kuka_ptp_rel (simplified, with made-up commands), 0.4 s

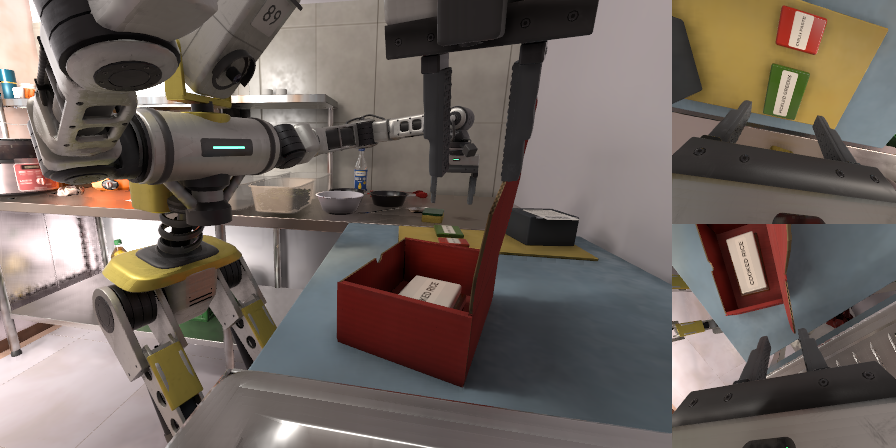R joints 110 15 -87 31 -72 106 -69, 586 -164 239, -1 26 -97, 100 3 0, 39. L joints 125 77 -118 86 -83 96 -60, 410 492 105, 0 0 -100, -92 -39 0, 85. Torso joints 285. Base. Camera 637 -424 249, -53 81 -24, 83 55 1

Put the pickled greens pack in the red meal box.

R: PTP_REL {A1 0.03, A2 -0.12, A3 -0.02, A4 -0.09, A5 -0.02, A6 0.02, A7 0.03}
L: PTP_REL {A1 -3.23, A2 0.75, A3 -0.67, A4 0.59, A5 -0.65, A6 -3.89, A7 -0.41}
